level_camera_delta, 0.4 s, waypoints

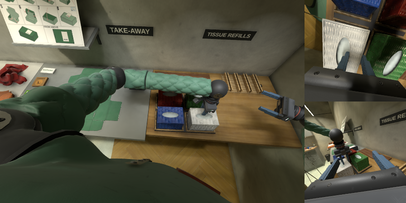R 556 579 366, -86 1 50, 50 1 86, 100. L 302 718 385, 0 100 -1, 4 1 100, 36. Base. Camera 823, -1 85 53, 100 1 0

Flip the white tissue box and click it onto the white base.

R499499498 L499498498500500500484 B500500500
